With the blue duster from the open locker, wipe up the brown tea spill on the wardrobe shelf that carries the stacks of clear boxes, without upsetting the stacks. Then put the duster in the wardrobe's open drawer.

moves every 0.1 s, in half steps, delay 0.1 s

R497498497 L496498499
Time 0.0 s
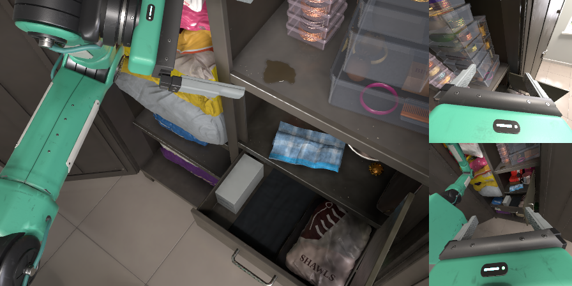C561 R492631185501539592597523490110e439677097 L500594335593537497485532406110e425650382

R497502497 L497502497
R496512499e501514501 L497510497e500510500
R496524499e501528501 L497522497e500524500
R499536499e501538501 L496534499e500536500
R499544499e499544501 L497544497e500546500
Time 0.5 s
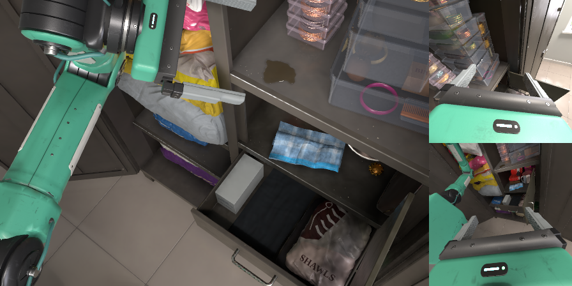C561 R492637185501539592597523490110e439683097 L500599335593537497485532406110e425655382

R497548497e497546500 L497548497e500550500
R496542499e500544500 L496542499e500544500
R496540499e501544501 L496540499e500542500
R496540499e501544501 L496540499e500540500
R497540497e501542501 L496538499e500540500
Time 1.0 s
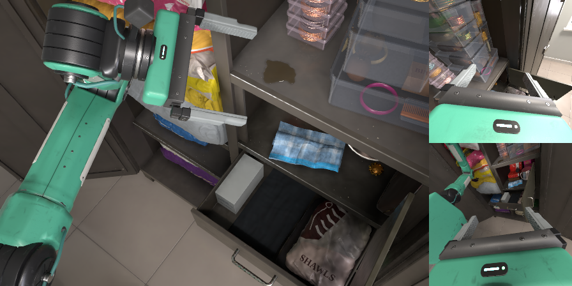C561 R492649185501539592597523490110e439695097 L500612335593537497485532406110e425668382

R497540497e501540501 L497538497e500538500
R497540497e501540501 L497538497e500540500
R496538499e501540501 L496538499e500540500
R497538500e501540501 L496538499e500540500
R497536500e501540501 L497536497e500536500
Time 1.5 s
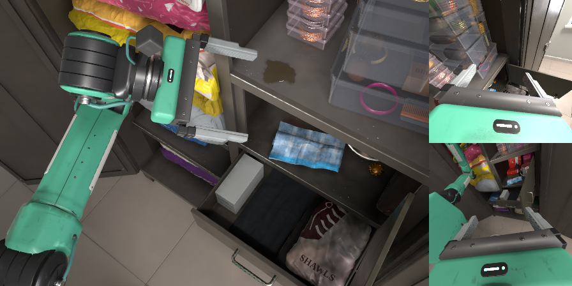C561 R492661185501539592597523490110e439706097 L500623335593537497485532406110e425680382

R497538497e501540501 L497536497e500538500
R497538497e501540501 L497536497e500538500
R497536497e501538501 L496534499e500536500
R499526499e504532501 L496526499e500528500
R496514499e506520503 L496514499e500516500
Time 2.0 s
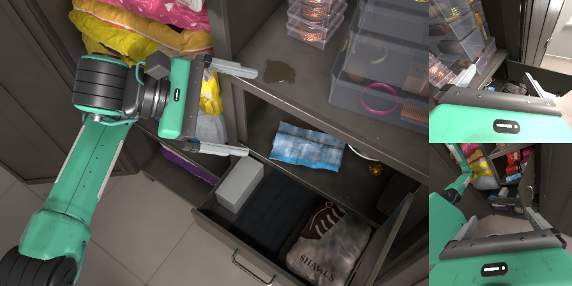C561 R492671185501539592597523490110e439716097 L500633335593537497485532406110e425689382

R496504499
hold
hold
hold
hold
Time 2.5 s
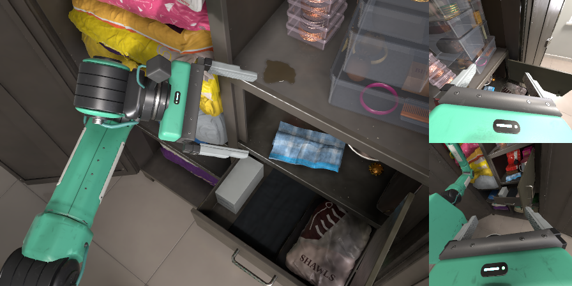C561 R492671185501539592597523490110e439717097 L500634335593537497485532406110e425690382

L501510501497496500500
L504524504492492500497
L507542510484486502500
L512556517479482502496
L514570520479478502500
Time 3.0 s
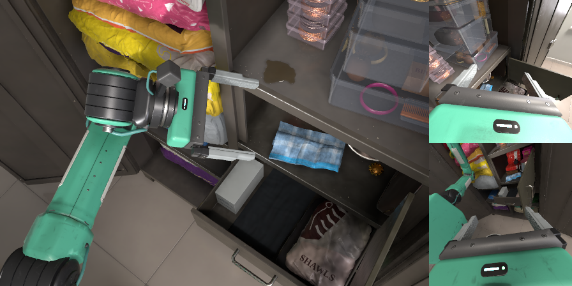C561 R492671185501539592597523490110e439717097 L502643337593538502494521402105e424697382

L517580522479474502497
L519586524482472502500
L522594527483470503497e480556492
L520596528487470504500e472548495
L520596531489468506496e474542495
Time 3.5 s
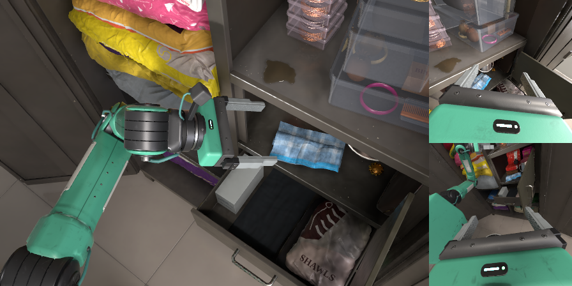C561 R492671185501539592597523490110e440717097 L508668345589542520520504402099e419714379

L520596531490468504500e480536492
L522598529493468504497e477530495
L520598531496470504500e480518495
L520596531497470506497
L520596531496468507500
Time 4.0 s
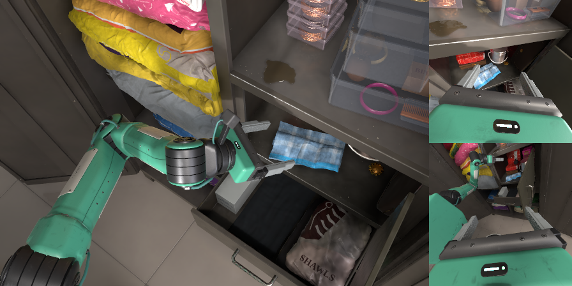C561 R492671185501539592597523490110e440718097 L515695354577548542548500412089e413722378

L522596532496468504497
L520596534496470504500
L520596534497470506497e511478506
L520594534497468506500e523464508
L520592531496470504500e530460507
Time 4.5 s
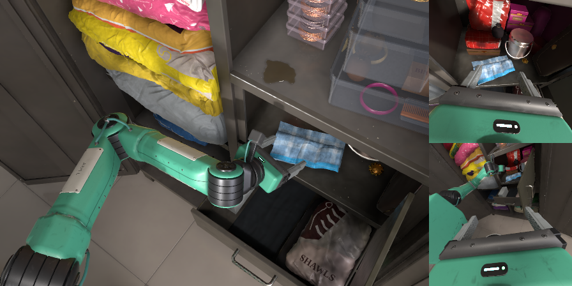C561 R492671185501539592597523490110e440717097 L522722363559553561572500430083e415718379

L519584527496472504500e536438512
L513570524496476504497e541410515
L507550518496482501500e538416509
L503530511496490501500
L500512506499496501500
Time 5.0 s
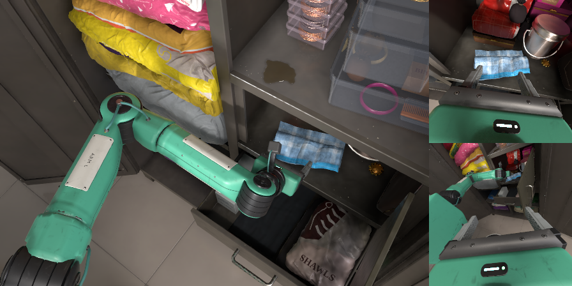C561 R492671185501539592597523490110e440717097 L526739369545557569584500446080e423702381

hold
hold
L496498499
hold
hold
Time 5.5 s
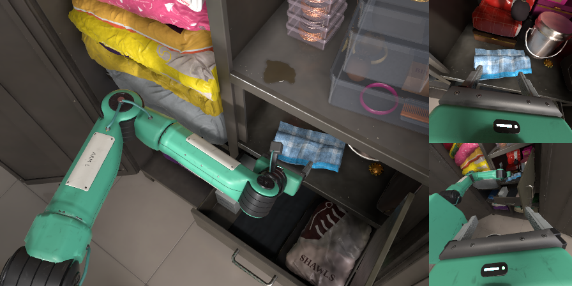C561 R492671185501539592597523490110e439717097 L526740369544557569584500446080e424701381

L494494500
L493492499
L493494499
hold
hold
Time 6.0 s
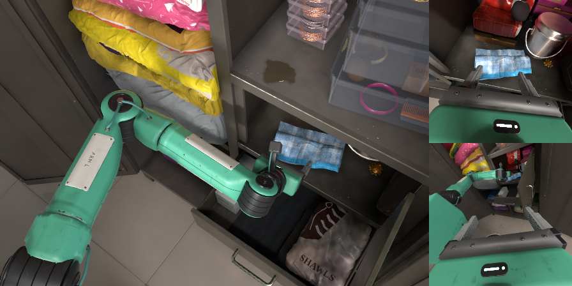C561 R492671185501539592597523490110e439717097 L526740369544557569584500446080e423702381

L506500508
L517504520
L529506534
L536508541
L542510543
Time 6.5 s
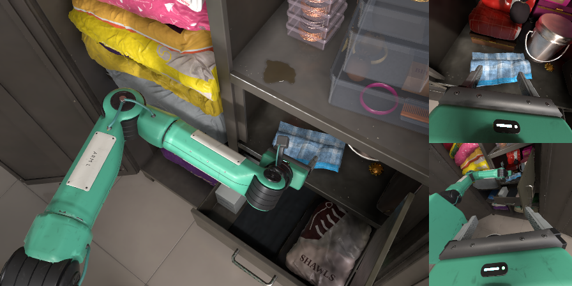C561 R492671185501539592597523490110e440717097 L533742375544557569584500446080e426700381

L543514542
L537520536
L527524529
L516526521
L507526513
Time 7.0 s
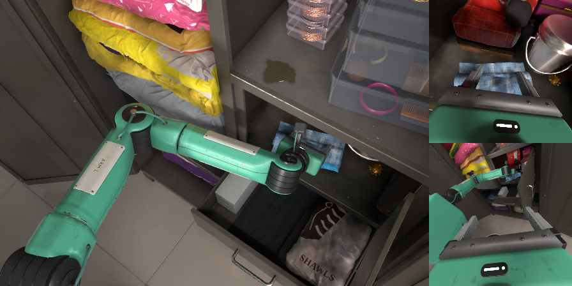C561 R492671185501539592597523490110e439717097 L542748384544557569584500446080e429712377

L503524506
L500518503
L499508501
L497502500
hold
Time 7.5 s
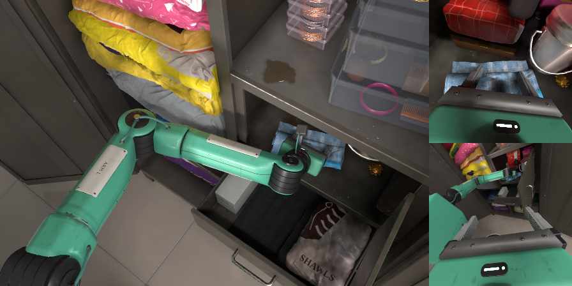C561 R492671185501539592597523490110e439717097 L543753386544557569584500446080e430715376

hold
L497506500
L497512500
hold
L496506499499498501500
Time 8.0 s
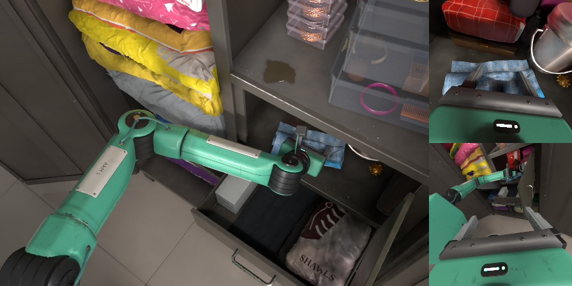C561 R492671184501539592597523490110e440717097 L543754386545557569584500446080e430715376

hold
L497506500
L497506500500500503490
L497506500500500503490
L497506500500500503490
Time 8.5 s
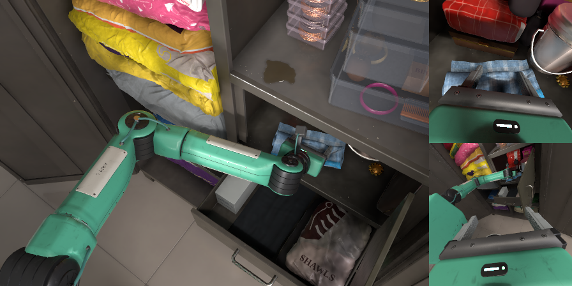C561 R492671184501539592597523490110e440717097 L543754386545557569585499447080e430716376

hold
hold
L497506500500500503490
L496506501500500503490
L496506501500500503490
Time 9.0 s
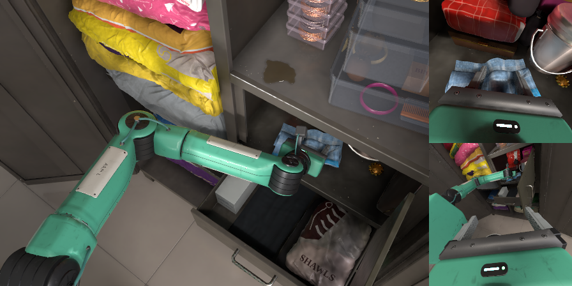C561 R492671184501539592597523490110e440717097 L543754385545557569584498446060e430716376

L496506501501500504490
L494506500501500504490
L494506500500500503490
L496506501500500503490
L496506501500500503490
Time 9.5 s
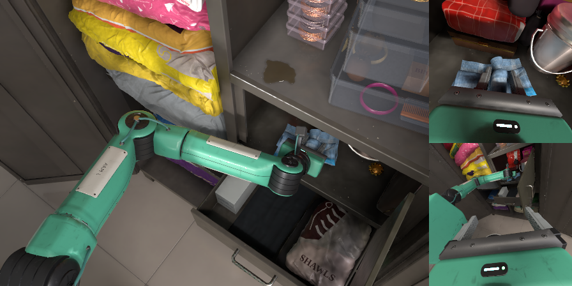C561 R492671184501539592597523490110e440717097 L543754385545556569584499446034e430716376

L496506501500500503490
L496506501500500503490
L497506500500500503490
L497506500500500503490
L496506501499500501491
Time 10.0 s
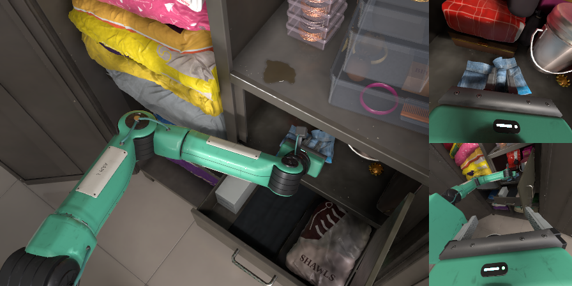C561 R492671184501539592597523490110e440717097 L543754385545556569584500446017e430716376

L496506501497500503492
L496506501499498504493
L496506501500498503493
L497506500499500501493
hold
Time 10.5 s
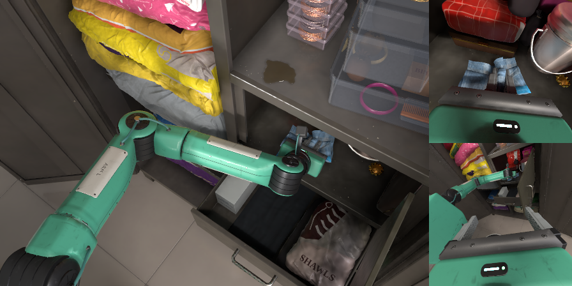C561 R492671184501539592597523490110e440717097 L543754385545557569584499446014e430716376

hold
hold
hold
hold
hold
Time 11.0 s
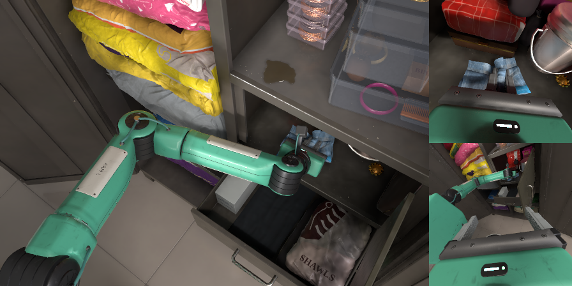C561 R492671184501539592597523490110e440717097 L543754385545557569584499446014e430716376

L494504500
L493490496
L490474490
L486456480
L478442471
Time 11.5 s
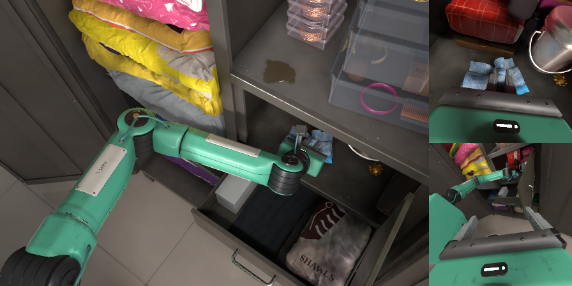C561 R492671185501539592597523490110e440717097 L542749383544558569584500446013e429712377

L468444455
L461450443
L454446441503500500500
L451434447
L453422451500502500500e493442510
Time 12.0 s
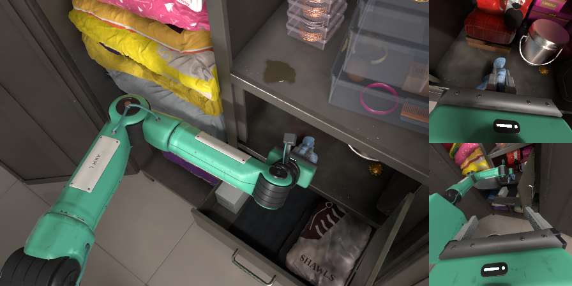C561 R492671185501539592597523490110e439717097 L532734369545556569584500446013e427700380

L456414457500502500500e490470507
L456410462500502500500e493504502
L459410468500502500500
L463404472
L467402474500502500500
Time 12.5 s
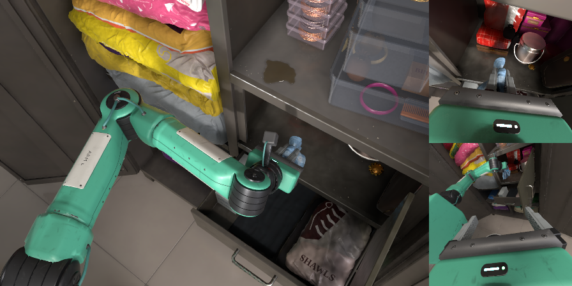C561 R492671185501539592597523490110e440717097 L521710360546557568583500444013e426698381

L467400476499502501500
L471400481499502501500
L474400486
L479398490500502500500
L482398496
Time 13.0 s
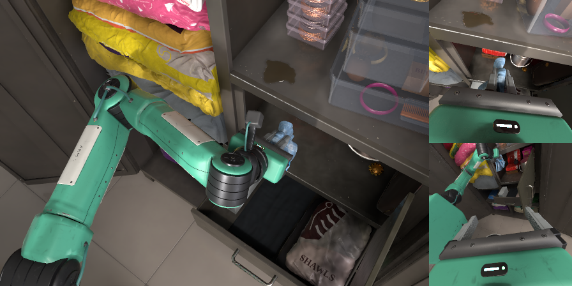C561 R492671185501539592597523490110e440718097 L514684355547558567582500442013e427683381

L487400502501502501500
L493410507503504500500
L497422509
L499444510
L499462507
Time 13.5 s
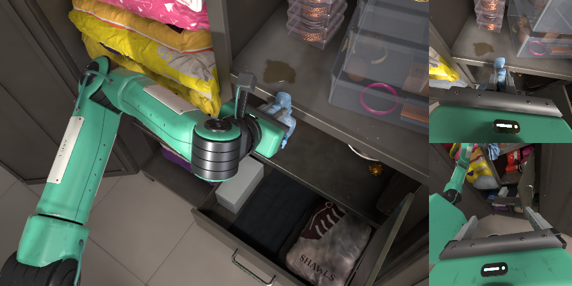C561 R492671185501539592597523490110e440718098 L513662357548557566581500441013e425667380

L499480504
hold
hold
L497498497500502500500
hold
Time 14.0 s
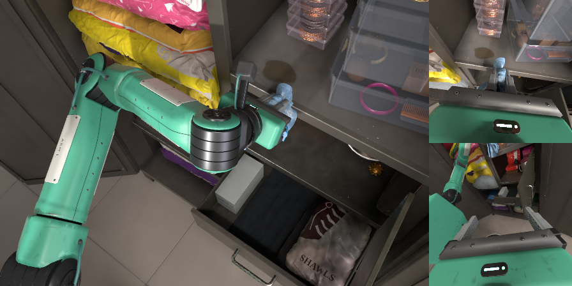C561 R492671185501539592597523490110e440718098 L513660358549557566580500441013e425666380

hold
hold
hold
hold
hold
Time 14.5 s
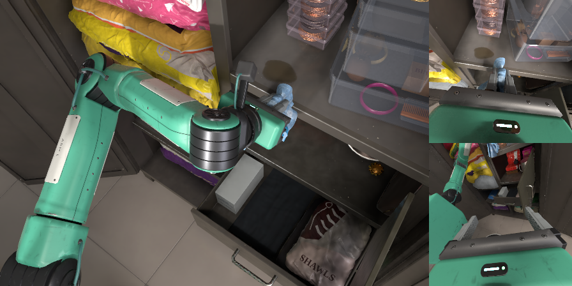C561 R492671185501539592597523490110e440718097 L513660358549557566580500440013e425666380

hold
hold
hold
hold
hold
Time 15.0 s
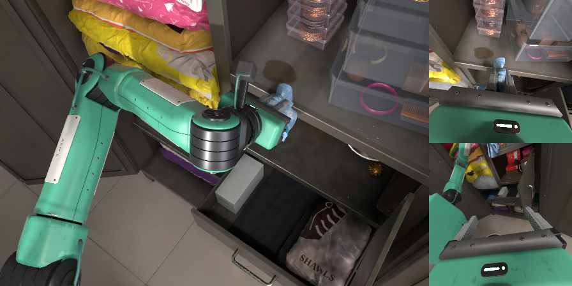C561 R492671185501539592597523490110e440718097 L513660358549557566580500440013e425666380

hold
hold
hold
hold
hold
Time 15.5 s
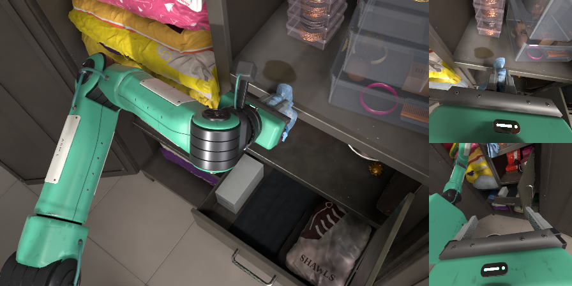C561 R492671185501539592597523490110e440718097 L513660358549557566580500440013e425666380

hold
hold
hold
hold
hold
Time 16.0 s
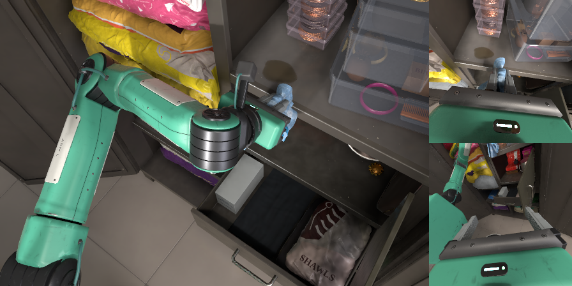C561 R492671185501539592597523490110e440718097 L513660358549557566580500440013e425666380

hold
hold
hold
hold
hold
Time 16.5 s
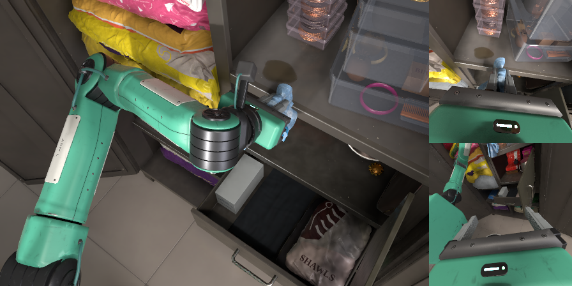C561 R492671185501539592597523490110e440718097 L513660358549557566580500440013e425666380

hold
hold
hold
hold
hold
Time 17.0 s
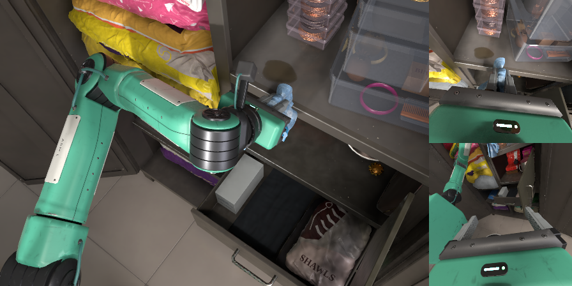C561 R492671185501539592597523490110e440718097 L513660358549557566580500440013e425666380

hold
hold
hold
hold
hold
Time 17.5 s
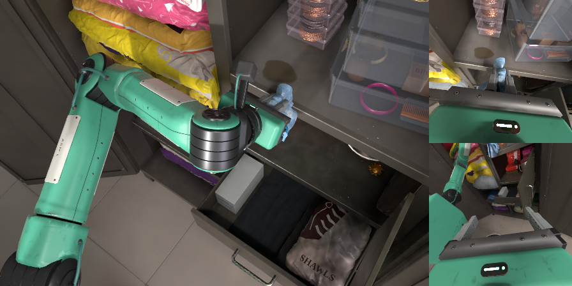C561 R492671185501539592597523490110e440718097 L513660358549557566580500440013e425666380

Le493484499
Le484468496
L496496499e477458495
Le473452493
Le467444491
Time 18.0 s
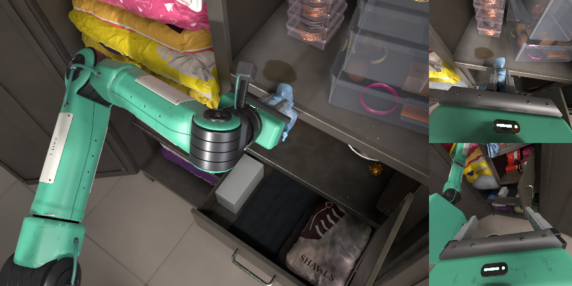C561 R492671185501539592597523490110e439717097 L513659358549557566580500440013e420659379

L496498499e467438485
L496498499500500500500e466434481
Le467432476
L497500509500498500500e471438475
L503506525500494500500e483462483
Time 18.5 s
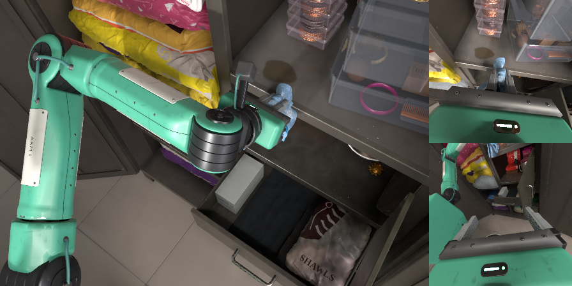C561 R492671185501539592597523490110e440717097 L513660358548557567581500441013e411642374

L508514544500490500500e500492494
L514522561500486500500e511508503
L515528568500484500500
L514530566500484500500
L512534554501486499500
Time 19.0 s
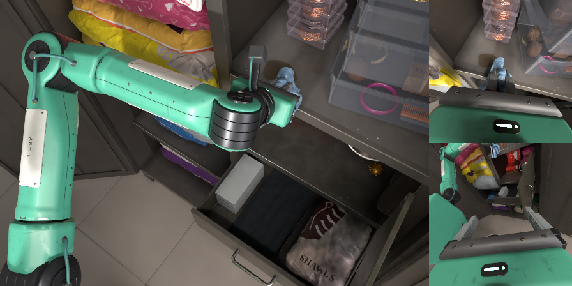C561 R492671185501539592597523490110e440717097 L518667374539558571588500452013e412643374

L510540538
L513538530
L517530528500498500500
L522518532
L527510538
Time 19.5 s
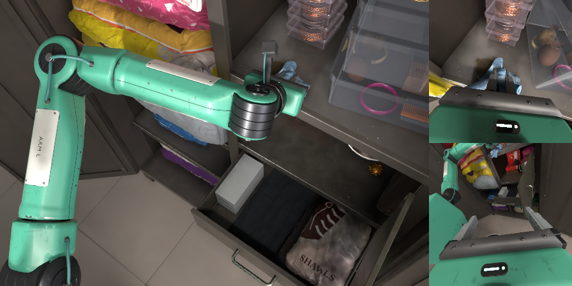C561 R492671184501539592597523490110e439717097 L523675384537557573589500455013e415648376

L530508543
L530508546
L513508544
L486508540
L466508520
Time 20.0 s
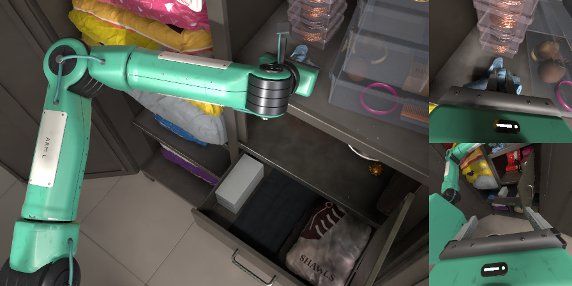C561 R492672184501539592597523490110e440717097 L527675394537557573589500455013e416650377

L460508489
L460508467
L463508455
L463508461
L459508474
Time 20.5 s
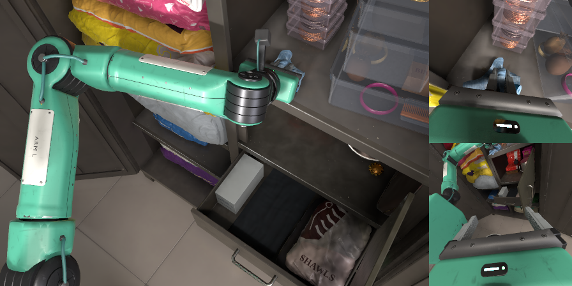C561 R492671184501539592597523490110e440717098 L518675388538556574589499455013e409648377

L462508496
L478508523
L498508540
L516508546
L527508546
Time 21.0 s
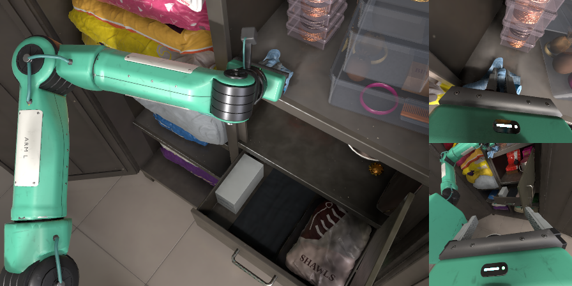C561 R492671184501539592597523490110e440717097 L515675393537557573589500455013e404648377

L530506546
L513506544
L485506536
L463506515
L459508485
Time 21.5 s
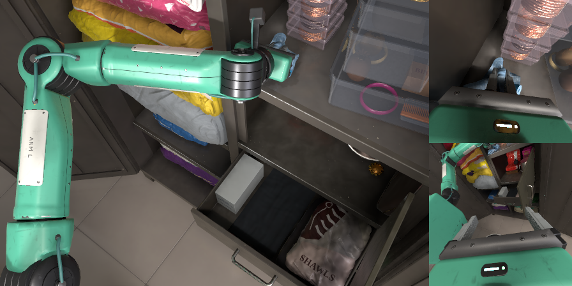C561 R492671184501539592597523490110e440717097 L515675402538557573589499455013e402649378

L460508464
L464508457
L468504452
L471498452
L481482451
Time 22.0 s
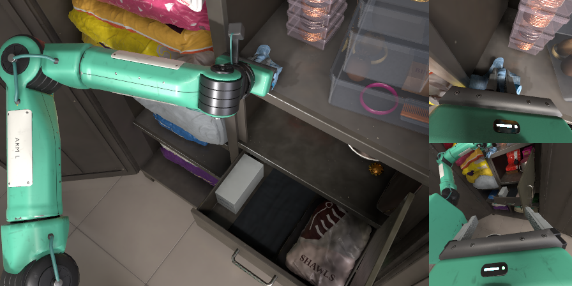C561 R492671185501539592597523490110e440717098 L507675392537556574589500455013e396645376

L497462452
L509456445499502501500
L516462432500506500500
L519474421500512500500e537484491
L522482415500514500500
